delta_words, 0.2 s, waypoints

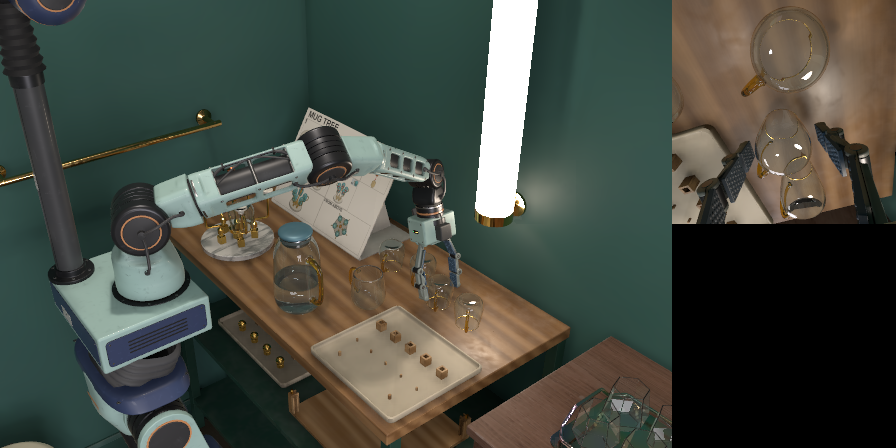R 229 1044 1484, 14 97 -22, 83 1 56, 86. Base. Camera 1894, -1 51 86, 100 2 0

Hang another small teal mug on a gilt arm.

R down 1 tipaway 0
